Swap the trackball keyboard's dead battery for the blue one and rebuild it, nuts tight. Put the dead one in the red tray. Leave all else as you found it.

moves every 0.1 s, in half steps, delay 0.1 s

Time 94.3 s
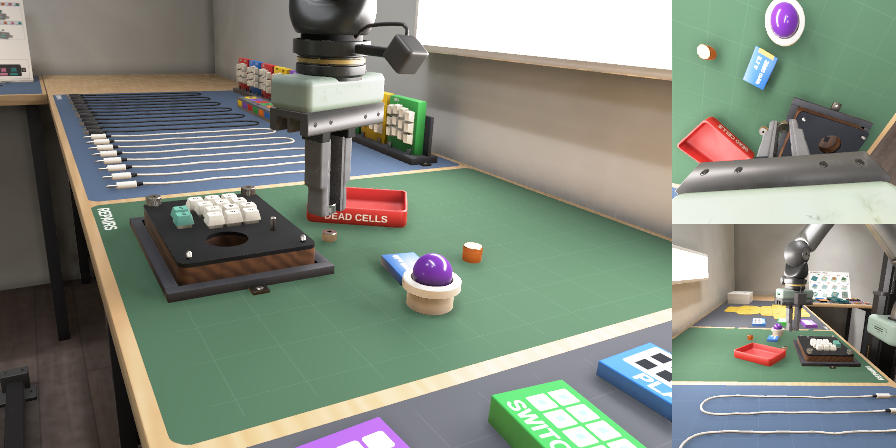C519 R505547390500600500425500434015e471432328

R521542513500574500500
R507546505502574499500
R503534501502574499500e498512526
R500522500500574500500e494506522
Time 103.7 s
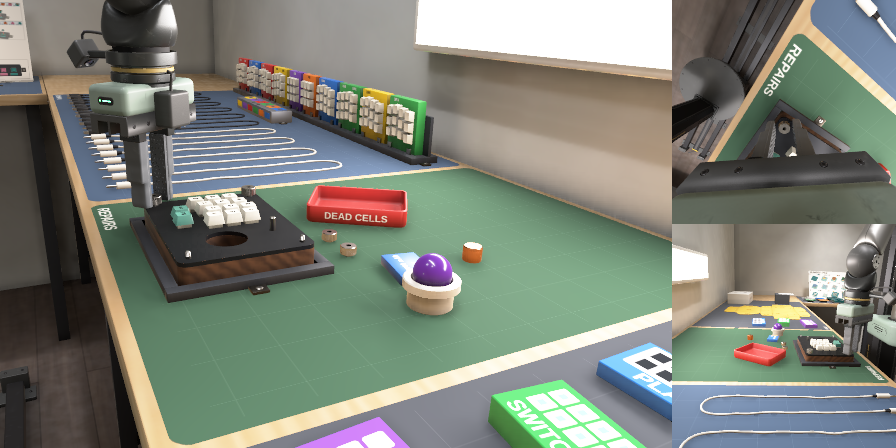C519 R454551407500600500559500581024e427422355

R502500499500614500500
R499500498500612500500
R500502500500604500500
R500502500500564500500
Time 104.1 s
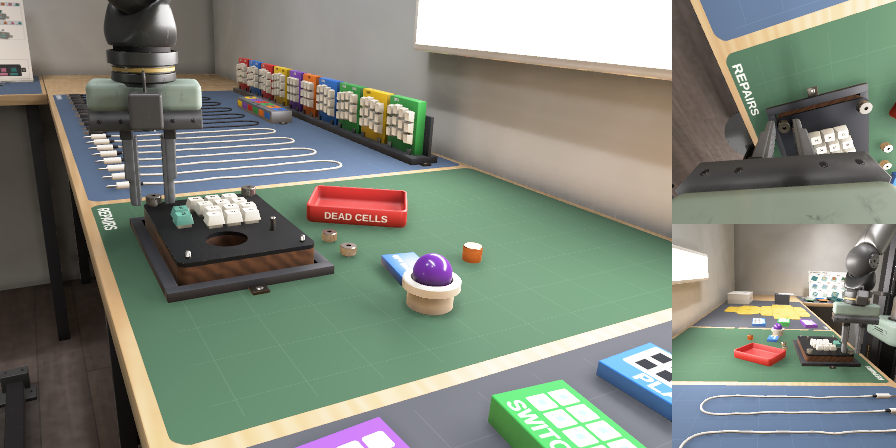C519 R454551406500600500600500509024e419423358

R500500500500522500500
hold
hold
R500500500500448500476
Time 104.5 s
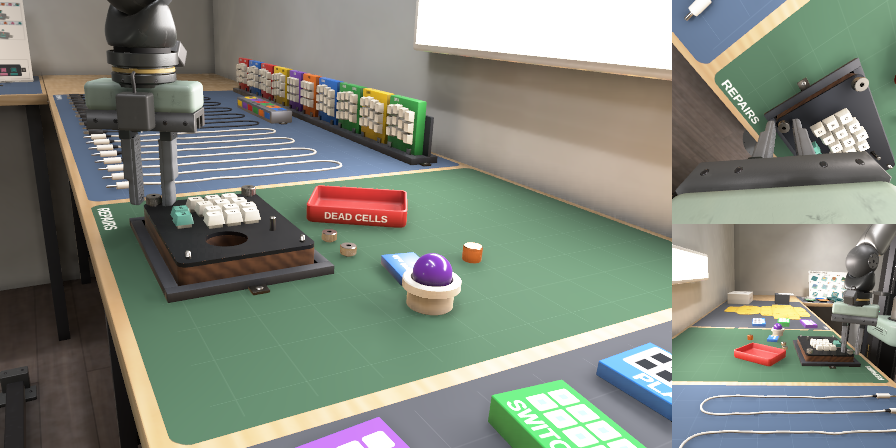C519 R454551406500600500600500499024e419424359

R500500500500398500500e535494485
R500500500500384500500
R500500500500384500500
R500500500500384500500
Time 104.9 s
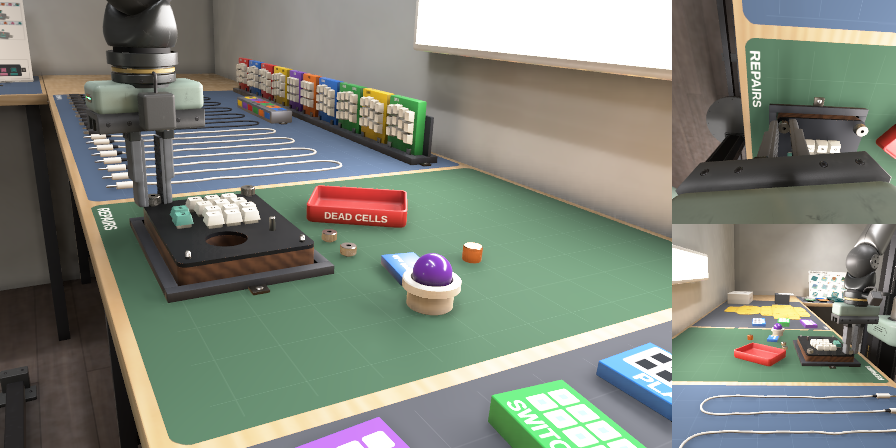C519 R454551406500600500568500573015e426422355

R500500500500384500500
R500500500500384500500e539498483
R500498500500384500500
R500498500500384500500
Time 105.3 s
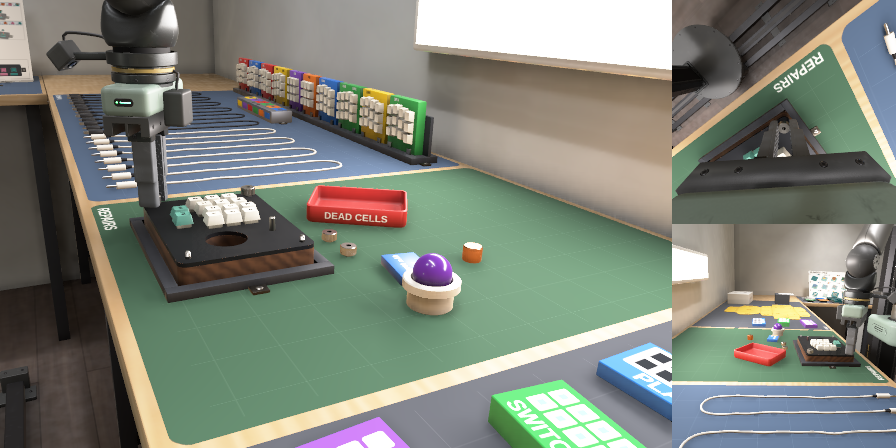C519 R454551406500600500485500599015e434422352

R500498500500384500500
R500498500500386500500
R500498500500386500500e539506483
R500498500500384500500
